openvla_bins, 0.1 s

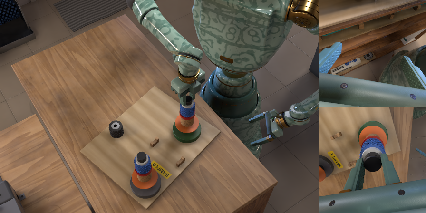R 97 -26 1410, 4 60 80, 78 -52 35, 31. L 397 108 1718, -75 37 54, 6 -78 63, 110. Base. Camera 2196, -4 -60 -80

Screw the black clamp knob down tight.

128 128 128 129 153 162 3 128 128 128 128 128 128 255 128 128 128
